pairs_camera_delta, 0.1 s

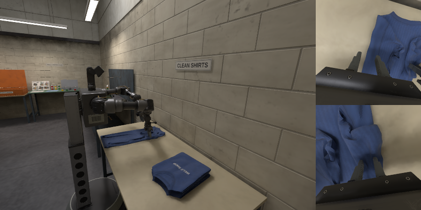R -88 329 1540, 12 94 31, 49 22 -85, 29. L -189 185 1736, 23 90 36, 49 21 -85, 41. Base. Camera 722, 2 -97 -24

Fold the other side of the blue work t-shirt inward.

R: position x=+0 y=+0 z=+0 rotation rx=+0.1 ry=+0.0 rz=+0.0 grip=-3
